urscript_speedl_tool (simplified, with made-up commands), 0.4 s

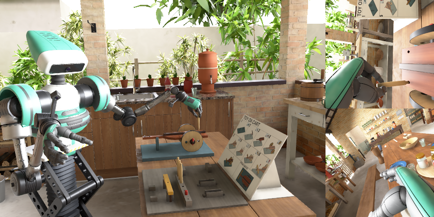R -251 252 769, 89 34 -30, -29 -8 -95, 96, tips 15 -12 123, 21 106 124, 4 106 125, -13 107 122, -28 104 102. L 207 394 1738, 35 83 43, -79 2 61, 0, tips 15 -36 124, 16 -57 125, 6 -45 63, -10 -42 56, -22 -41 51. Base. Camera 603, -1 19 98, 100 4 0

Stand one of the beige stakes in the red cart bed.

right: speedl(in_tool([0.000, 0.000, 0.000, 0.00, 0.00, 0.00]), a=5)
right: rq_move(0)
right: set_thumb([0.000, 0.000, 0.000])
right: set_index([0.000, 0.000, 0.000])
right: set_middle([0.000, 0.000, 0.000])
right: set_ring([0.000, 0.000, 0.000])
right: set_little([0.000, 0.000, 0.000])
left: speedl(in_tool([0.019, 0.003, 0.028, 0.00, 0.00, 0.00]), a=5)
left: rq_move(255)
left: set_thumb([0.000, 0.000, 0.000])
left: set_index([0.000, 0.000, 0.000])
left: set_middle([0.000, 0.000, 0.000])
left: set_ring([0.000, 0.000, 0.000])
left: set_little([0.000, 0.000, 0.000])
set_base([0.000, 0.000, 0.000])
